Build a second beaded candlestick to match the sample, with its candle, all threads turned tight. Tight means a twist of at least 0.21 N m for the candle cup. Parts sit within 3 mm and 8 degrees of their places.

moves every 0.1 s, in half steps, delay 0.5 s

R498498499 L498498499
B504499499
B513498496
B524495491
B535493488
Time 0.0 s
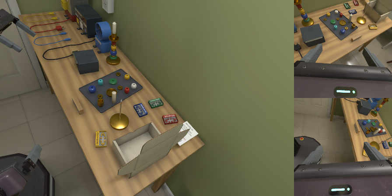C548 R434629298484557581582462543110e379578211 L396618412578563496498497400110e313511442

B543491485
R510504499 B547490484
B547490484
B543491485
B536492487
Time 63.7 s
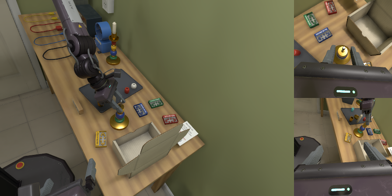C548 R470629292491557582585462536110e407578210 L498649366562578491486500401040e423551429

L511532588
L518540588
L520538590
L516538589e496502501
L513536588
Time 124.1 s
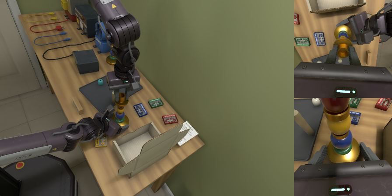C548 R497677368549560563579500439088e411600279 L497637366500600500404500473030e447524404

hold
hold
L498500501500498500511
hold
hold
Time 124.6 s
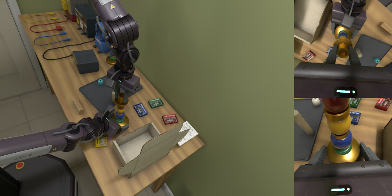C548 R497677368549560563579500439088e411600279 L497637366500600500413500550030e447522402

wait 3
L499498496500492500500
L497498497500454500500
L498498499502414499500
L498498501502396499500
L499498498500394500500
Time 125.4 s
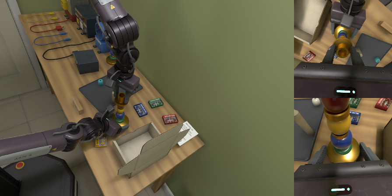C548 R497677368549560563579500439088e411600279 L496637367500600500413500550041e447522402

L498498499500394500500
L498500499500392500500
L498500499500392500500
L498498499500392500500
L497498497502392499500
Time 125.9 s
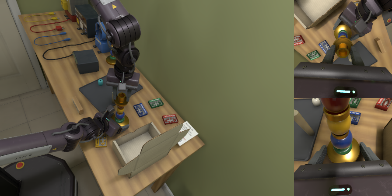C548 R497677368549560563579500439088e411600279 L497637367500600500400500497041e447526404

L497498497502394499500
L499498498500394500500
L499500498500392500500
L498500499502392499500
L498498499502392499500
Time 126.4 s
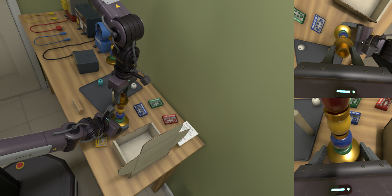C548 R497677368549560563579500439088e411600279 L497637367500600500450499413041e444535408

L498498499500392500500
L498498499500394500500e499504498
L498498499500394500500
L499498496500392500500e501496498
L497500497500392500500e505496495
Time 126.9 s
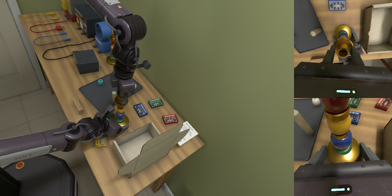C548 R497677368549560563579500439088e411600279 L497637367500600500548500412041e442542409

L499498498502400499500e503494495
L498498499500438500500
L498498499500478500500
hold
hold
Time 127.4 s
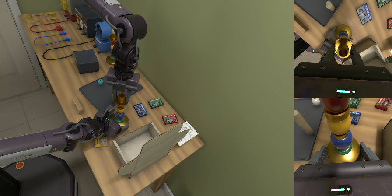C548 R497677368549560563579500439088e411600279 L496637367500600500600500496041e442545410

L498498499500502500478
hold
hold
hold
hold
L497498497
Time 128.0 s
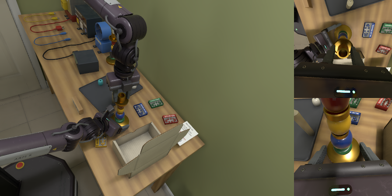C548 R497677368549560563579500439088e411600279 L496637367500600500590500543041e442544410

L497498497500506500500
L497498497500544500500
L497498497500584500500
L497498497500602500500e512474491
L497498497500606500500
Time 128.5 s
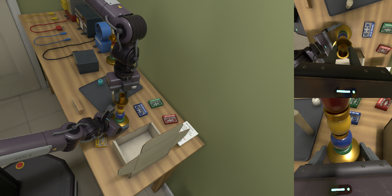C548 R497677368549560563579500439088e411600279 L497637367500600500591500542030e442544410

L497498497500606500500
L497498497500606500500
L495498497500606500500
L495498497500606500500e511470487
L495498497500608500500
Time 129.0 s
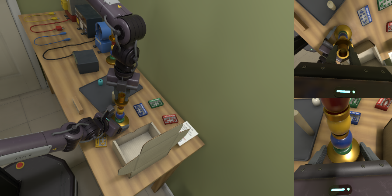C548 R497677368549560563579500439088e411600279 L497637367500600500598500481030e443541409

L495498497500608500500
L495498497500606500500
L496500499500606500500
L496500499500606500500
L496500499500606500500
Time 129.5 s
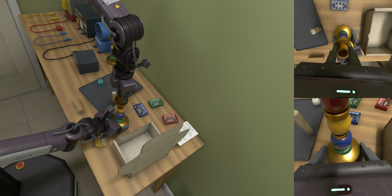C548 R497677368549560563579499439088e411600279 L497637367500600500536500407030e445534408

L496500499500608500500e505488488
L496500501500600500500e501502498
L496500501500564500500
hold
hold
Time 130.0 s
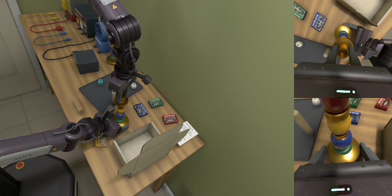C548 R497677368549560563579500439088e411600279 L497637366500600500441500419030e447526404

hold
R500498500502498499515 L498498499500502500510
L498498499500502500509
hold
hold
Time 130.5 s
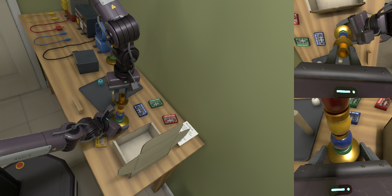C548 R497677368549560563579500438088e411601279 L497637367500600500407500464030e447524403

R498500499
hold
R493492496 L498490499
R489478490e480498501 L498476499
R482462480e456500499 L495458503498492499500
R476444471e439502489 L489448513490474494500
R471434462e435502482 L485458529481456491500
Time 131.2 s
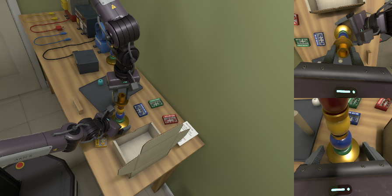C548 R498677368549560563579500439103e411601279 L497637367500600500406500465039e447524404

R469430463e436496484 L482486540475442484500
R466432459e439494481 L481520546476434480500
R462434452e435490482 L482550548477432475500
R458440443e431486481 L486566547480430472500
R454448436e431482481 L484572550483430469500
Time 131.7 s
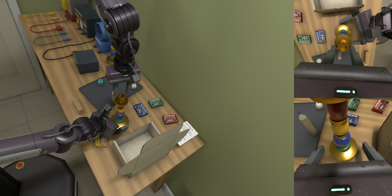C548 R494669364549560563579500439103e401601277 L496629368502600497410501457039e444520409

R458460443500500500500 L485572552489432468500
R469472461 L484572554493432467500
R484484478 L486562547497442472500
L489544534501460479500
L495524518501478487500
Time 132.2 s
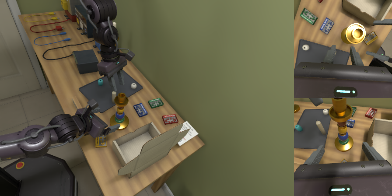C548 R484651351549560563579500439103e381598272 L492636381529594484451500413039e424529433

R499500498 L497510505501492496500
hold
R497498497
hold
hold
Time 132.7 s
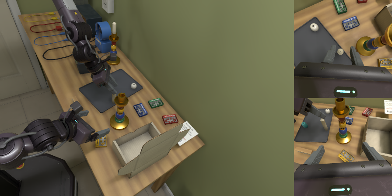C548 R477644342549560563579500439103e372595268 L488653394557582503505500400039e413544439

hold
R498500499 L501498498
hold
R498498499
hold
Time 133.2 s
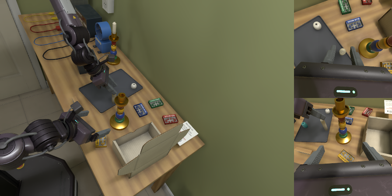C548 R477644342549560563579500439103e372595268 L488655395559581505509500400039e413546438

hold
L499514496
L499532496
L499548496
L498556499
L498546499
L498528499
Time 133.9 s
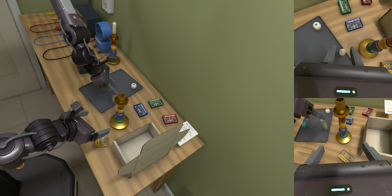C548 R477644342549560563579500439103e371595268 L488655395559581505509500400039e413546438

hold
L497502497
hold
hold
L498498499500500500475
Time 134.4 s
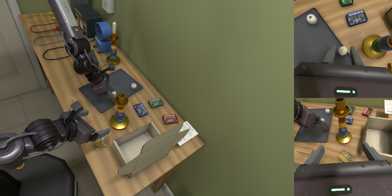C548 R477644342549560563579500439103e371595268 L488667395558581505509500400039e416553434

hold
hold
hold
L499498498
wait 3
L499496498
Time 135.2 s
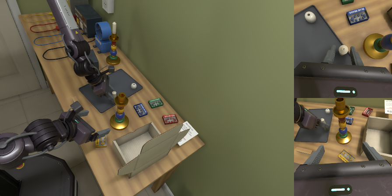C548 R477644342549560563579500439103e371595268 L488669395559581505509500400039e417554433

L498482499
L498466499
L498442492e494468516
L500420485e489458522
L502410470500502500500e491458519
L503408458500504500500
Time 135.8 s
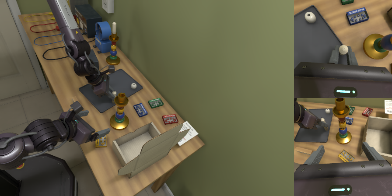C548 R477644342549560563579500439103e371595268 L488668395558581505509500400019e417554433

L503408449502506499500
L503408449502506499500
L503408449500506500500
L502412448500506500500
L503422441500506500500e533474483
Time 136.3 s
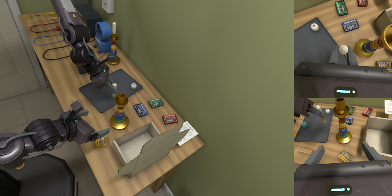C548 R477644342549560563579500439103e371595268 L489649391559581504508499400019e414545438

L504436437
L504462445500502500500
L501486458
L498496478500502500500
hold
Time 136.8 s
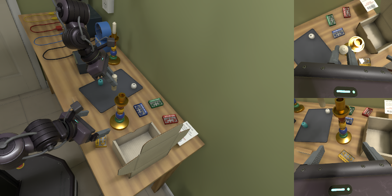C548 R477644342549560563579500439103e371595268 L489625377559581501502500400019e414537439

L498498499
hold
L501498498
L510500497
L518500497
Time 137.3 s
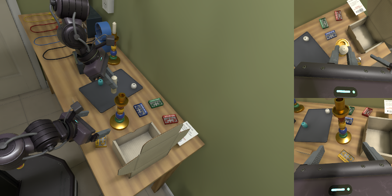C548 R477644342549560563579500439103e371595268 L490618366559581500500500400019e423535434

L527502499
L531504498
L524502498
L514500498
L506504498
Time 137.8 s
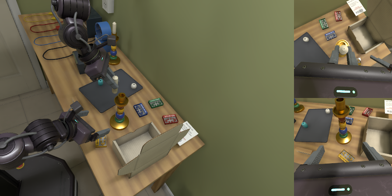C548 R477644342549560563579500439103e371595268 L492618367559581500500500400019e423535434

L499510498
L498514499
L498516499
L499520498
L498522499
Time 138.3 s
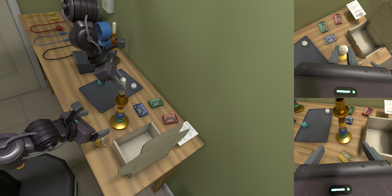C548 R477644342549560563579500439103e371595268 L498619367559581500500500400019e426535432

L498518499
L497512497
L499506496
hold
hold
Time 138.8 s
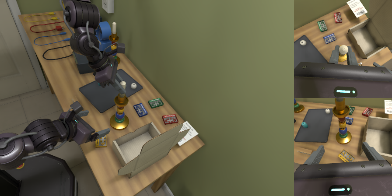C548 R477644342549560563579500439103e371595268 L498624367559581500500500400019e426537431

L498498499500500500527
hold
hold
hold
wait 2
L498498499
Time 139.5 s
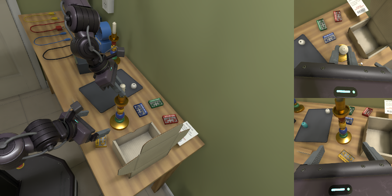C548 R477644342549560563579500439103e371595268 L498627366559581500500500400019e426539431

L485490498
L470480498
L448466498e482484517
L429456498e475478523
L423452498
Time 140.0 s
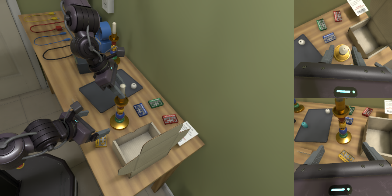C548 R477644342549560563579500439103e371595268 L498627367559581500500500400046e426539431

L425452498
L441464497
L462476498
L483488498
hold
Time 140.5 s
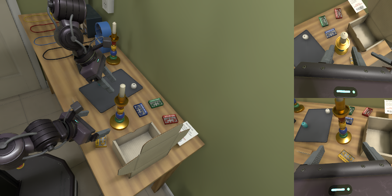C548 R477644342549560563579500439103e371595268 L486619367559581499500500400046e422536435

hold
hold
hold
hold
L495498497
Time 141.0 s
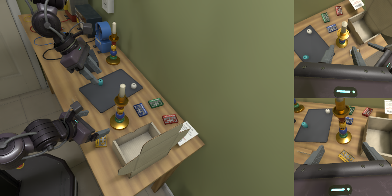C548 R477644342549560563579500439103e372595268 L475612367559581499500500400046e417533438

hold
hold
hold
hold
hold
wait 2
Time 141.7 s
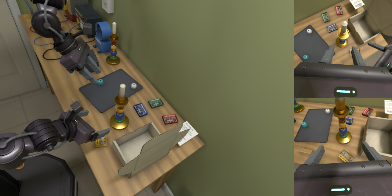C548 R477644342549560563579500439103e371595268 L474612367559581500500500400046e417533438

hold
hold
hold
hold
hold
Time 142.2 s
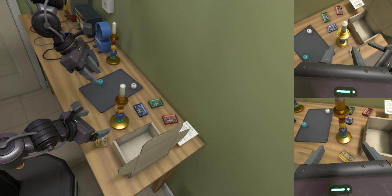C548 R477644342549560563579500439103e371595268 L474612367559581500500500400046e417533438

hold
